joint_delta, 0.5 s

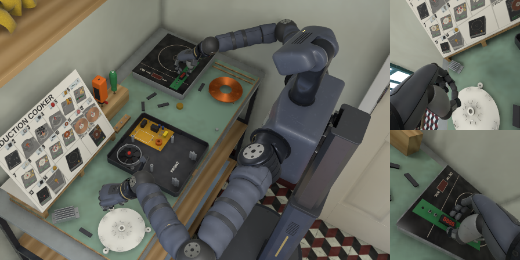R joints 61 57 -79 96 44 -52 52, 592 -301 900, 0 0 -100, 100 0 0, 24, tips 15 27 124, 23 66 125, 6 66 125, -10 40 66, -22 39 60. L joints 58 89 -77 122 44 -56 69, 452 420 964, -1 0 -100, -95 -32 1, 0, tips 18 -39 106, 19 -51 107, 7 -44 68, -10 -41 61, -22 -41 55. Torso joints 756. Base. Camera -16 934 2253, 24 -57 -79, -87 -48 8

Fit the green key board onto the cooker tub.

R489496499493486509509498t500502500i500500500m500498500r500500500l500500500 L500500500500500500500501t500499499i501502499m500500500r500500500l501500500 B500500500
